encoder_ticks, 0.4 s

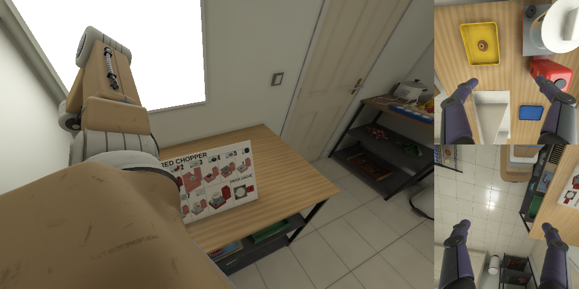R joints 151 -10 -146 64 -66 81 58, 409 -137 559, 0 0 -100, 0 100 0, 126, tips 0 -74 146, 0 74 147. L joints -28 114 -102 104 41 10 -10, -63 630 189, 0 -1 -100, 21 98 -1, 104, tips 0 60 146, 0 -60 146. Torso joints 682. Base. Head 57 40. Camera 59 75 721, 41 64 -65, 84 -54 0
3761,1932,382,2773,1298,2969,2712,126,0,-74,146,0,74,147,1727,3343,883,3235,2509,2167,1935,104,0,60,146,0,-60,146,682,0,0,2048,2700,2505

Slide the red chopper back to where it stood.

done
